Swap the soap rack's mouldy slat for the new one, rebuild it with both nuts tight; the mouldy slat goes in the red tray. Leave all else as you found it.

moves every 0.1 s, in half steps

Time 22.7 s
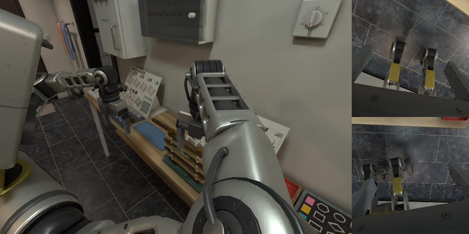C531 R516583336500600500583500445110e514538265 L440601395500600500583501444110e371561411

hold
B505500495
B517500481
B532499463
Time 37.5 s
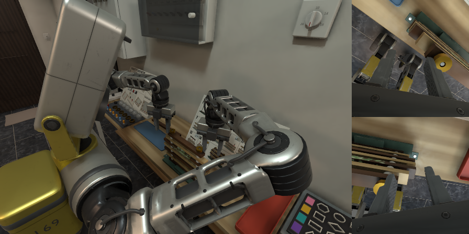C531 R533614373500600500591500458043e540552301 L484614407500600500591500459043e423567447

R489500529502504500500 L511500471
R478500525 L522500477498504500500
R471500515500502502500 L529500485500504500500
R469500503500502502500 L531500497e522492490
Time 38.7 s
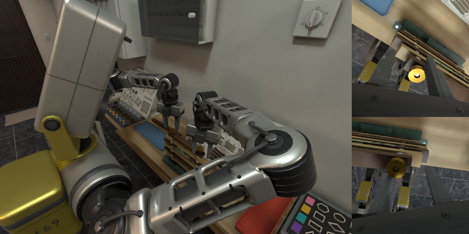C531 R522614369499600501588501453045e539550299 L494614411501600500588499453045e429567445

R531500483498504498500 L471500517
R534500494 L471500505500504502500
R532500503500504498500 L472500497
R526500517502506498500 L474500483500506502500
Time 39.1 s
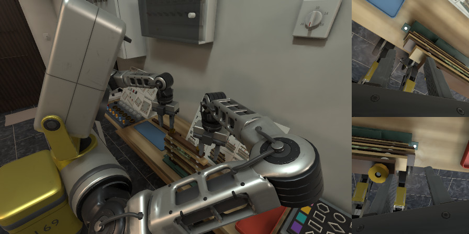C531 R529614367499600500588500452043e540551296 L487614414501600500588500452043e424568447

R520500526 L480500474
R515500529500504498500 L487500471500504500500
R511500530 L489500472498504500500
R501500531502504500500 L497500471498504500500
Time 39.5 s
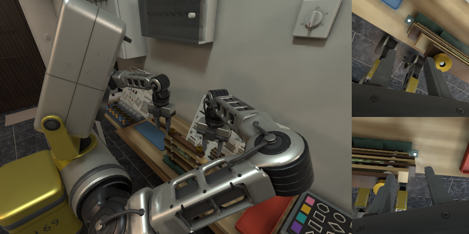C531 R532614371500600499587499450043e540552300 L484614409500600501587500450043e423567447

R493500529 L507500471498504500500
R480500525502502500500 L521500473498504500500
R473500518500502500500 L529500483
R468500507500502502500 L531500495500502498500
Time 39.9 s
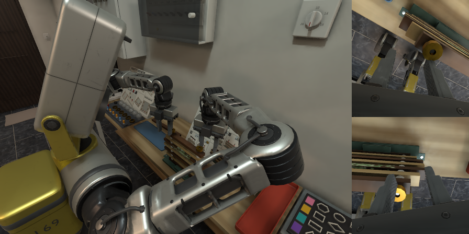C531 R529614377501600500585499447043e539551305 L487614403499600499585500447043e428567445

R468500497500502502500e494488501 L532500505500502498500
R468500484 L529500519502500498500
R474500471498500502500 L521500530502500498500
R483500469498502500500 L517500531
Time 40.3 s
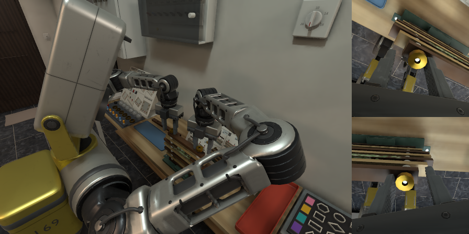C531 R523614374500600501584501446044e539549304 L493614406500600499584499445044e431567444

R489500470498502500500 L513500533502500500500
R495500471498502500500 L505500531502502500500
R505500468498504500500 L494500534502502500500
R519500471 L481500529502502502500
